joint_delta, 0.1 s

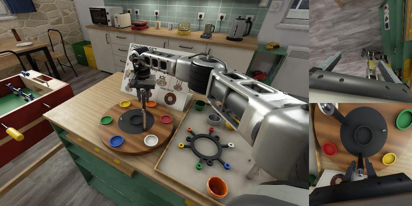R joints 82 29 -83 39 -96 86 -130, 603 -321 103, 0 0 -100, 65 76 0, 27. L joints 117 78 -94 121 -73 106 -135, 330 330 287, 0 0 -100, 0 -100 0, 110. Torso joints 439. Base. Head -34 37. Camera 112 -49 506, 66 -45 -61, -56 -83 0

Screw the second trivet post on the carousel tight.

R502500495500504498246500 B500500500
